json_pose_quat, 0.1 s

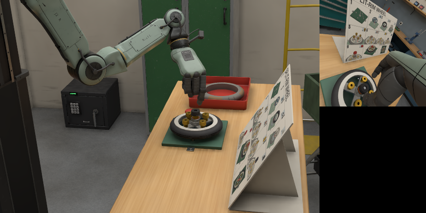R 428 360 140, 0 0 -100, 73 -68 0, 31, tips 19 22 149, 19 91 150, 8 52 89, -13 48 80. Camera 1049 -1080 804, -42 81 -41, 89 45 -5
{"arm": {"position": [0.428, 0.360, 0.140], "rotation": [0.001, -0.916, -0.400, -0.002], "gripper": 0.031, "thumb": [0.019, 0.022, 0.149], "index": [0.019, 0.091, 0.150], "middle": [0.008, 0.052, 0.089], "ring": [-0.013, 0.048, 0.080]}}

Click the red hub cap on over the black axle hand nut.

{"arm": {"position": [0.407, 0.390, 0.153], "rotation": [0.000, -0.890, -0.455, 0.003], "thumb": [0.019, 0.021, 0.149], "middle": [0.008, 0.052, 0.088]}}
